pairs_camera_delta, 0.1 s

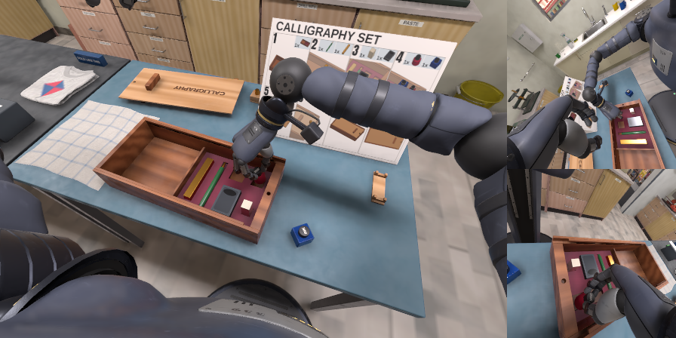R 11 3 526, 17 51 84, -90 44 -8, 12, tips 15 34 124, 24 60 125, 6 62 125, -10 43 56, -22 42 51. L -161 -197 241, -1 56 83, -100 3 -3, 24, tips 16 -27 124, 24 -67 125, 7 -67 125, -10 -40 66, -21 -39 60. Base. Head 16 56. Camera 511, 0 -57 -82

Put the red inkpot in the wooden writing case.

R: position x=+0 y=+3 z=+5 rotation rx=-0.3 ry=+0.3 rz=+0.4 grip=-12 thumb thumb_x=+2 thumb_y=+14 thumb_z=-5 index index_x=-2 index_y=-8 index_z=-3 middle middle_x=+0 middle_y=-7 middle_z=-3 ring ring_x=+0 ring_y=+0 ring_z=+0 little little_x=+0 little_y=+0 little_z=+0 | L: position x=+0 y=+0 z=+0 grip=+1 thumb thumb_x=+0 thumb_y=+0 thumb_z=+0 index index_x=+0 index_y=+0 index_z=+0 middle middle_x=+0 middle_y=+0 middle_z=+0 ring ring_x=+0 ring_y=+0 ring_z=+0 little little_x=+0 little_y=+0 little_z=+0
